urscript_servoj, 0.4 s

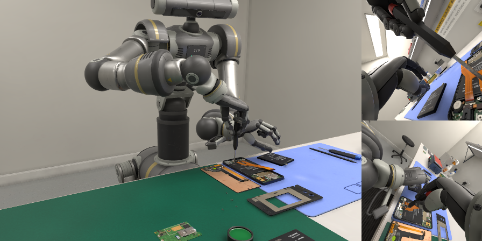R joints 90 48 -66 90 103 -62 -46, 674 -139 97, 3 12 -99, 21 97 12, 1, tips 13 33 104, 21 47 106, 4 45 105, -8 36 47, -19 35 43. L joints 54 -11 -52 72 -76 -88 76, 705 -28 50, 63 53 -56, -52 -25 -82, 19, tips 13 -24 104, 20 -55 105, 6 -55 105, -8 -34 56, -18 -32 50. Torso joints 162. Camera 1250 -619 298, -86 46 -23, 48 88 0
servoj([1.5756, 0.8360, -1.1450, 1.5787, 1.8002, -1.0819, -0.7950]) # right
rq_move(253) # right
set_thumb([0.013, 0.033, 0.104]) # right
set_index([0.021, 0.047, 0.106]) # right
set_middle([0.004, 0.045, 0.105]) # right
set_ring([-0.008, 0.036, 0.047]) # right
set_little([-0.019, 0.035, 0.043]) # right
servoj([0.9400, -0.1952, -0.9104, 1.2512, -1.3289, -1.5415, 1.3186]) # left
rq_move(196) # left
set_thumb([0.013, -0.024, 0.104]) # left
set_index([0.020, -0.055, 0.105]) # left
set_middle([0.006, -0.055, 0.105]) # left
set_ring([-0.008, -0.034, 0.056]) # left
set_little([-0.018, -0.032, 0.050]) # left
set_torso([0.162])

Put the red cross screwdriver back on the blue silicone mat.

servoj([1.5680, 0.8340, -1.1478, 1.5744, 1.7952, -1.0766, -0.7993]) # right
rq_move(254) # right
set_thumb([0.014, 0.044, 0.100]) # right
set_index([0.019, 0.039, 0.103]) # right
set_middle([0.005, 0.040, 0.102]) # right
set_little([-0.018, 0.035, 0.043]) # right
servoj([0.9417, -0.1959, -0.9099, 1.2490, -1.3285, -1.5408, 1.3190]) # left
rq_move(195) # left
set_thumb([0.013, -0.023, 0.104]) # left
set_index([0.021, -0.055, 0.105]) # left
set_ring([-0.008, -0.034, 0.055]) # left
